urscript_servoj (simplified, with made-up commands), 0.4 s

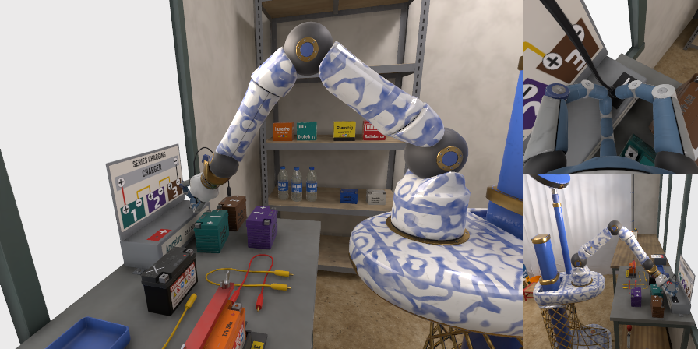R joints 1 45 -13 102 68 -25 106, 659 -240 102, 54 -60 -59, -78 -9 -63, 11, tips 0 -14 131, 12 9 133, -10 -3 131. Torso joints 518. Base. Camera 393 566 393, 5 -97 -26, -100 -4 -4
servoj([0.0162, 0.7770, -0.2304, 1.7797, 1.1852, -0.4358, 1.8583])
rq_move(236)
set_thumb([0.000, -0.014, 0.131])
set_index([0.012, 0.009, 0.133])
set_middle([-0.010, -0.003, 0.131])
set_torso([0.518])
set_base([0.000, 0.000, 0.0000])

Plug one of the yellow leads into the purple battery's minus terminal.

servoj([-0.0312, 0.6059, -0.2290, 1.8849, 1.6729, -0.3729, 1.3086])
rq_move(207)
set_thumb([0.000, -0.022, 0.132])
set_index([0.019, 0.012, 0.133])
set_middle([-0.019, 0.009, 0.133])
set_base([0.000, 0.000, -0.0002])
